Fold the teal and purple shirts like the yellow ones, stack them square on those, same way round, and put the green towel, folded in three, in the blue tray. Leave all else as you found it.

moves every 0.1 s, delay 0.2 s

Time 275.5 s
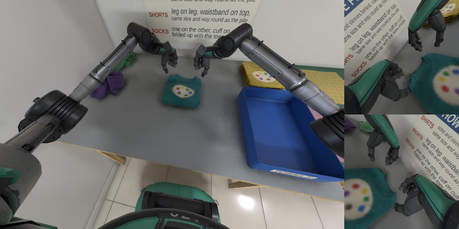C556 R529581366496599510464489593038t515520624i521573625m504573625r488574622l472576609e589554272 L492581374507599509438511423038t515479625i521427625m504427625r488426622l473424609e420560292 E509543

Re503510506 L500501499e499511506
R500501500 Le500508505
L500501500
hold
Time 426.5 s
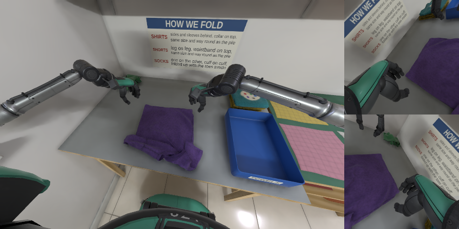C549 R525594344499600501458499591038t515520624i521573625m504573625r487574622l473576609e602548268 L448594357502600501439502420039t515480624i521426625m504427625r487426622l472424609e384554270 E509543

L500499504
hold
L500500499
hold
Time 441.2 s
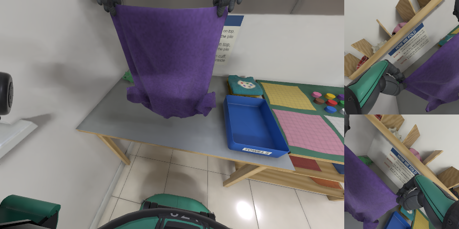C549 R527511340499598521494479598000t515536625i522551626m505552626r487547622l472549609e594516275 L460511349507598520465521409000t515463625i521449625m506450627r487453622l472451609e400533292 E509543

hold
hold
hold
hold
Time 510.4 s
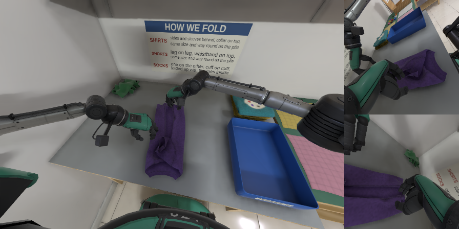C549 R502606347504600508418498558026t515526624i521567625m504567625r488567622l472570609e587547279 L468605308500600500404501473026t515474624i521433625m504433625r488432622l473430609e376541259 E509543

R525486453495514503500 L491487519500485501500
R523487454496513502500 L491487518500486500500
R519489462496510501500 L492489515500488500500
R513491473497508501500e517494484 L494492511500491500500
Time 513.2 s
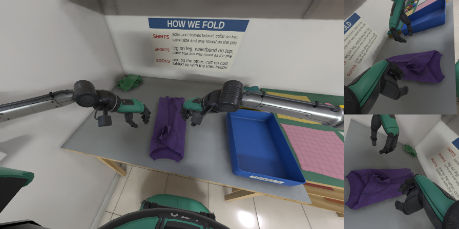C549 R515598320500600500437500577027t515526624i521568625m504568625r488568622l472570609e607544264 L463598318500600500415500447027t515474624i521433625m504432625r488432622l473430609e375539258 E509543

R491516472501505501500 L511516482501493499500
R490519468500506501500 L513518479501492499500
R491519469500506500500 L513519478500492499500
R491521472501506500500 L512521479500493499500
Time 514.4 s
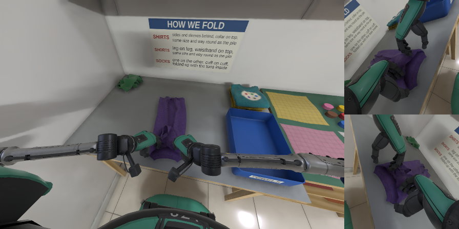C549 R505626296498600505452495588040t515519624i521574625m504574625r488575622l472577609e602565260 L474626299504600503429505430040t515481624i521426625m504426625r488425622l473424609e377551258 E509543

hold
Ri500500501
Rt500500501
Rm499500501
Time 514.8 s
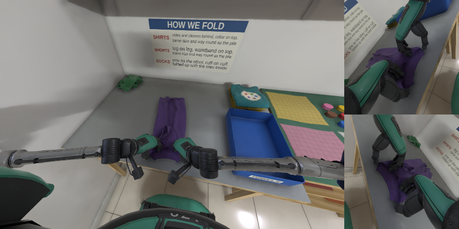C549 R505629296498600505452494588040t515519624i521574626m504574625r488575622l472577609e602565260 L474629299503600503429505430040t514481624i521426625m504426625r488425622l473424609e378553259 E509543

Rt500504501i500495500m500496501r500495500l500495500 Lt501494500i500504500m500505500r500506500l500504500
Rt500505500i500494500m500495500
Rt501506500i500493500m500494500r500495500l500495500 Li500504500r500506500l500505500
Rt501507500i500493500m500494500r500495500l500495500 Lt501494500i500504500m500505500r500506500l500505500
Ri500493500m500495500r500495500l500495500 L500504501i500504500r500506500l500505500
Rt501507500i500492500m500494500r500495500l501495500 Lt501494500i500504500m500505500r500506500l500505500
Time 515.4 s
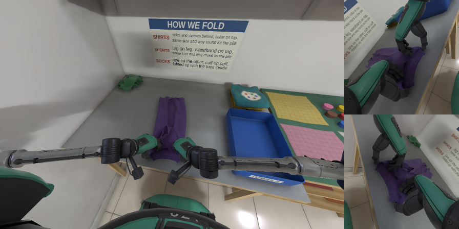C549 R505629296498600505452495588033t514521625i521569626m504569625r488570622l472571609e602565260 L474629299503600503429505430035t514480625i521430625m504430625r488431622l473428609e378553259 E509543

Rt500507499i500492499m500494499r500495500l501495500 Lt501493499i500505500m500505500r500506500l500505500
Rt500507499i500491499m500494500r500495500l500495500 Lt501492499m500505500r500506499l500505500
R502504500t500506500i500496499m500495500r500495500l500495500 Li500505500m500505500r500506499l500505500
Ri500497499m500495500r500494500l500495500 Lt501494500i500505500m500505500r500506500l500505500
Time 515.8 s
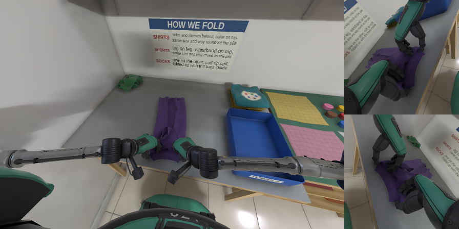C549 R505629297497600506452494588020t515528625i521563626m504563625r488564622l473565609e602565260 L474628299503600503429505430028t514478625i521435625m504435625r488439622l473435609e378553259 E509543

Rt500505500m500494500r500494500l500495500 Lt501495500i500505500l500505500
Rt500506500m500494500r500494500l500495500 L498503500500500500500t500496500i500505500m500504500r500505500l500505500
Rt500507500m500499500r500494500l500495500 Lt500495500i500506500m500505500r500506499l500505500
Rt500507499m500500499r500494499l500495500 Lt500495500i500506500r500506499l500506500
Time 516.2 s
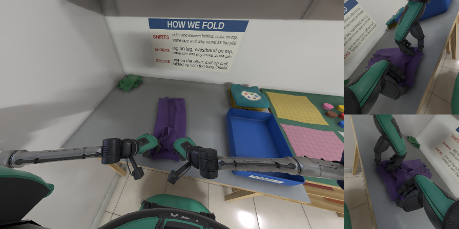C549 R504628297497600506452493587012t515533625i521560626m504559626r488557622l472559609e602565260 L475628299504600504429506430017t515471624i521440626m504439625r488445622l473441609e378553259 E509543

Rt500508499r500494499l500495500 Lt500495500i500507499m500505500r500505500l500506500
Rt499509499r500494499l500494500 Lt500494500i500508499m500505500r500504500l500506500
Lt500494500i500508499m500505500
Rt499507499r500497500 Lt500494500i500507499m500500499
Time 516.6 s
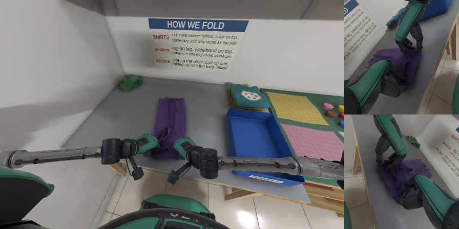C549 R504629297497600506452494587007t516538625i521560626m504559625r487550622l472553609e602565260 L475628299505600504428507431008t515467625i521445626m504443625r488451622l472448610e378553259 E509543

Rt500514495i500493498m500496499r500505500l501506500 Lt500493500i500506498m500499500
Rt502525488i499486495m500492497l500506500 L497504500t499492500
Rt504533482i499481493m501489496l500505500 Lt500494499i499503499
Lt501484493i498511496m500504498
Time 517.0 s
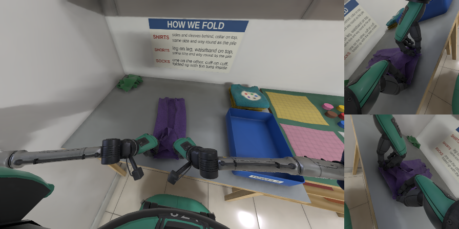C549 R505629297497600506452494588002t516542625i521560626m504560626r487550621l472552609e602565260 L475628299505600504428506430002t516463626i522448626m504443625r488453622l472451609e378553259 E509543

Lt502472487i497518493m500508497
Lt504464482i497522490m500510496
hold
hold
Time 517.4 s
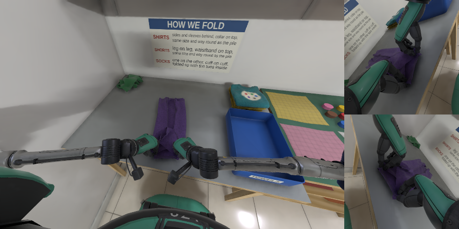C549 R505629297497600506452494588001t516543624i522558625m504560625r487553621l472555609e602565260 L474629299504600504428506430000t515461625i522449626m504444625r488453622l472451609e378553259 E509543

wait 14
R502502500 L498502501
R502495503497500498500 L498494504498499502500
R501485507495500497500 L499485508496499504500
R501472513493500497500 L501471513495500506500
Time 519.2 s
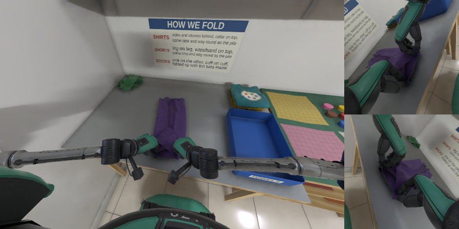C549 R505628297497600505452494588001t516543624i522558625m505560626r487553621l472555609e602565260 L474628299504600504429506430000t514459625i522448626m503446624r488453621l473451609e378553259 E509543

R501462517493501497500t503532483 L502462516495500506500
R501458521 L502458520
R501459525e498476514 L502460524
R502462529 L502463529
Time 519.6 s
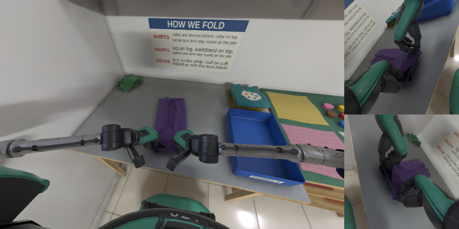C549 R505617301501600497453504588001t516543625i522557625m505560626r487553621l472555609e601557266 L474617304497600498429496430000t514459625i522448626m503446624r488453621l473451609e379550263 E509543

R503465532501501500500 L502466533500499499500e506493515
R503470535502501501500 L502470535501499498500
R503474536504501502500 L502473536503499497500
R503477539505500503500 L502476537504500496500
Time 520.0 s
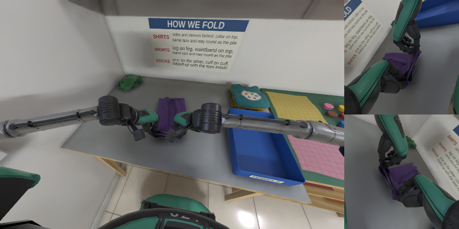C549 R506602313502600497454503589001t516543625i522557625m505560626r487553621l472555609e600549270 L475602316498600498430497429000t514459625i522448626m503446624r488453621l473451609e381547269 E509543

R503479541506500503500 L502479540505500495500
R503483543507500503500e496493505 L502484542506500495500m501507497
R503489544508500503500e495495505 L501489543506500495500
R504497544507500504500e493500505 L501498543506500495500
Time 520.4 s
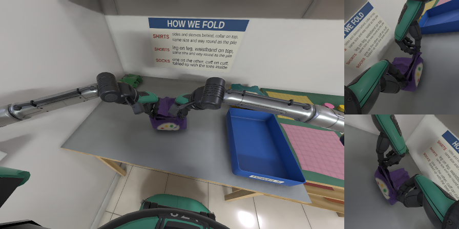C549 R507593329498600504454496589001t516543625i522557625m505560626r487553621l472555609e598546272 L476593332503600503430505429000t514459625i522448626m503446624r488453621l473451609e384547273 E509543

R504506543506500504500e491505505 L502505543505500495500
R503513543506500503500 L502513543505500495500
R503518543507500503500 L502518543505500495500
R503522541506500503500m500489495 L501523541505500496500
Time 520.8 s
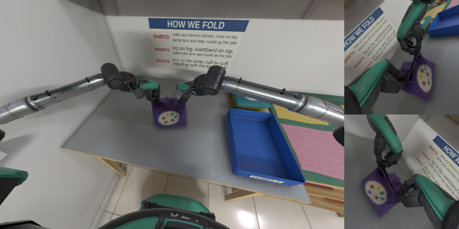C549 R508593348493599512454486588001t516543624i522558625m505560626r487553621l472555609e595548275 L477593350510599510430514430000t514459625i522448626m504446625r488453621l473451609e389550278 E509543

R503525539506501503500 L502525539505499496500
R503528536505501503500 L502528536504499496500
R503533532505500502500 L502532532504500497500
R502537529504500502500e479513507 L502536528503500497500
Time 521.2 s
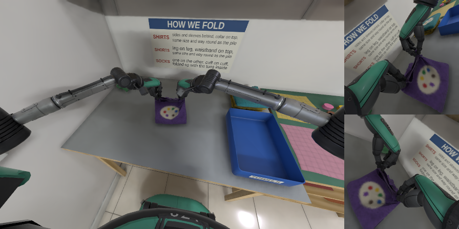C549 R509601364490597520455478587001t516543624i522558625m504560626r487553621l472555609e588553277 L478601367516597516432523431000t514459625i522449626m504446625r488453621l473451609e396556283 E509543

R501539524503500501500 L502538524503500498500
R501533518 L501534518e517512507
R501526511 L501526511e513507505
R501515505 L500514505
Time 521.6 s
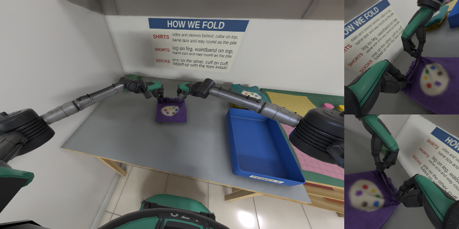C549 R510615376487596523455473585001t516543624i522558625m504560626r487553621l472555609e579557280 L479615378519596519432527432000t514459625i522449626m504446625r488453621l473451609e404562287 E509543

R500506501501500500500 L500506500
hold
hold
hold
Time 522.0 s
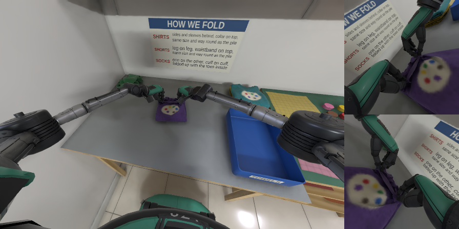C549 R510620378487596524455473585001t516543624i522558625m504560626r487553621l472555609e577559280 L479620380519596520432528432000t514459625i522449626m504446625r488453621l473451609e406563288 E509543

hold
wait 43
R501502503 L500502503
R502504507 L499504506
R502506509 L499505507
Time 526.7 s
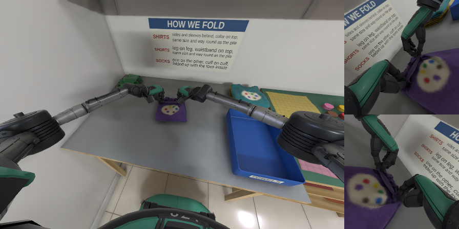C549 R510621378487596524455473585001t516543624i522558625m504560626r487553621l472555609e577559280 L479620380519596520432528432000t514459625i522449626m504446625r488453621l473451609e406563288 E509543

R502505509 L498505507
R502503506
hold
L500500500
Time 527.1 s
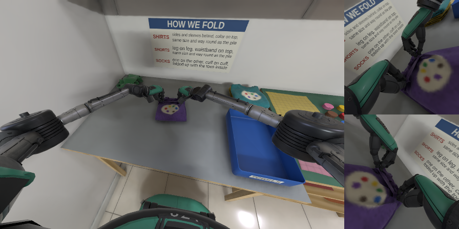C549 R511623381487596524455473585001t516543624i522558625m504560626r487553621l472555609e573559281 L478622383519596520432527432000t514459625i522449626m504446625r488453621l473451609e409564289 E509543

hold
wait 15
Rt503528486i498486494m500491496r500501500l500501500 Lt505471485i498519491m501505497r500498500l499499500
Rt501511494i499495497m500498498r500507501l500507500 Lt503488494i499505497m501497499r499490501l498492501
Rt500490499i499506499m500506499r500511500l500509500 Lt501508499i500490500m500488500r500484501l499483500
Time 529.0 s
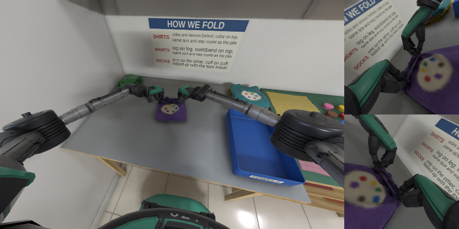C549 R511623381487596524455473585001t516543624i522558625m504560626r487553621l472555609e573559281 L478623383519596520432528432000t514459625i521449626m504446625r488453621l472451609e409564289 E509543

Rt499483500i500510500m501508499r500514500l500512500 Lt502516500i500485500m500487501r500482501l500483500
Rt499480501i500511501m500508500r500508500l500510500 Lt502519501i500483500m500488501r501489500
Rr500506500 Lt500512501i500490500m500495501r500492499l501493499
Rt500495500i500502500m500501500r500502500 Lt500504500i500497499
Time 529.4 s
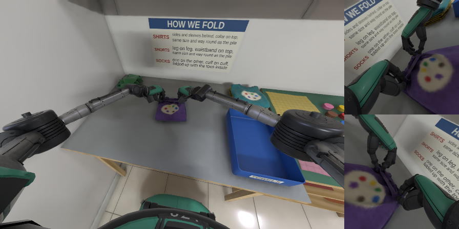C549 R511623381488596524455473585018t515532624i521565625m504566625r487565622l472566609e573559281 L478623383519596520432528432017t515468624i521438626m504435625r488436622l471434610e409564289 E509543

Rt501500500
Ri500499500 Lt500499500
Rt500502500i500501500m500501500r500499500l500499500
Rt500506499i500499500m500499500r500496500l500496500
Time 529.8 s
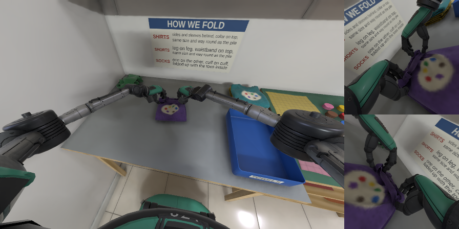C549 R511623381488596524455473585029t515525624i521569625m504569625r487569622l472570609e573559281 L478623383519596520432528432028t515475624i521432625m504432626r487431621l472430609e409564289 E509543

Rt501509498i500497499
hold
Rm500499500r500498500
R500500503500501500500t500501500i500499500l500499500 L500500503500499499500
R501502508501502501500t500499501i500500501 L500502509
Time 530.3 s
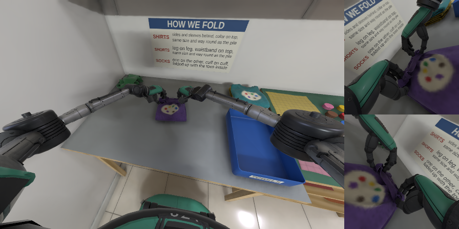C549 R511623381488596524455473585019t516533622i521566624m504568625r487565622l472567609e573559281 L478623383519596520432528432028t515475624i521432625m504432626r487431621l472429609e409564289 E509543

R501503517502502501500t499497501i500501501 L501503517501498498500
R499503526504502502500r500499500l500499500 L503502526503498497500
R499495526505502502500m500499500r500498500l500498500 L502496525504497497500
R501485517503503501500t500495501i500502500m500501500r500505500l501505500 L500485516
